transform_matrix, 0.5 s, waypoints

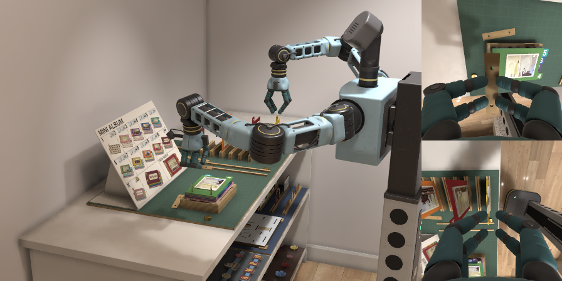R 452 -192 1051, 0 0 -100, -99 -15 0, 12, tips 19 -14 131, 19 14 131, -19 14 131, -19 -15 131. L 489 377 985, 2 -16 -99, 15 -97 17, 10, tips 19 13 109, 19 -13 109, -19 -13 109, -19 13 109. Base. Camera -430 1884 1669, 47 -82 -32, -87 -50 0
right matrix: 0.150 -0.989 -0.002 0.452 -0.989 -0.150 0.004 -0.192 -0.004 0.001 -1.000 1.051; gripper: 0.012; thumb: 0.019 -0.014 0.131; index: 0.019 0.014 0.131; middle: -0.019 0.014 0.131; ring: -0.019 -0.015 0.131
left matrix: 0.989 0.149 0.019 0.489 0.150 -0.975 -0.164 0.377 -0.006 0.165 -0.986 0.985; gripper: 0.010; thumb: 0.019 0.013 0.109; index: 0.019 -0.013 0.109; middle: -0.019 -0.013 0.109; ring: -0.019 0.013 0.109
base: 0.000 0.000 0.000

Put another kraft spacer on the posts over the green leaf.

right matrix: 0.145 -0.989 0.002 0.464 -0.989 -0.145 0.001 -0.208 -0.001 -0.002 -1.000 1.039; thumb: 0.019 -0.013 0.131; index: 0.019 0.013 0.131
left matrix: 0.989 0.149 0.022 0.487 0.151 -0.974 -0.171 0.348 -0.004 0.172 -0.985 0.921; gripper: 0.000; thumb: 0.019 0.011 0.107; index: 0.019 -0.009 0.107; middle: -0.019 -0.008 0.106; ring: -0.019 0.009 0.107
base: 0.000 0.000 0.001
